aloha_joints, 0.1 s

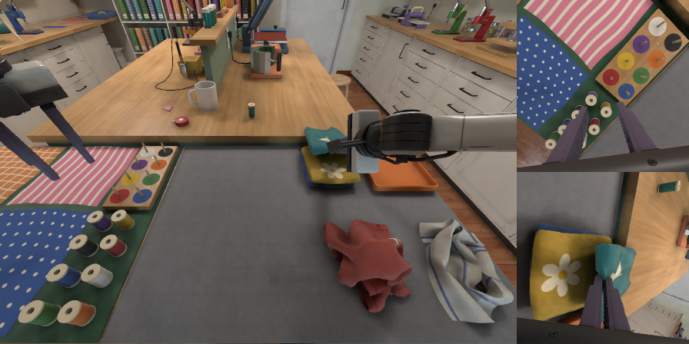R joints 113 50 -123 117 -135 56 -4, 590 -225 909, 73 1 -68, 68 1 73, 5. L joints 105 67 -81 101 100 -110 -93, 423 368 1000, 0 0 -100, 77 -64 0, 49. Torso joints 287. Base. Head 0 46. Camera 151 0 1258, 70 0 -72, 0 -100 0
[1.826, 1.163, -1.418, 1.759, 1.749, -1.928, -1.627, 0.38, 1.974, 0.870, -2.152, 2.048, -2.349, 0.972, -0.065, 0.04, 0.287, 0.000, 0.000, 0.000, -0.001, 0.798]

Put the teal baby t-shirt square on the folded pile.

[1.826, 1.164, -1.417, 1.760, 1.749, -1.928, -1.627, 0.38, 1.991, 0.890, -2.151, 2.101, -2.322, 1.011, -0.072, 0.00, 0.287, 0.000, 0.000, 0.000, -0.001, 0.800]
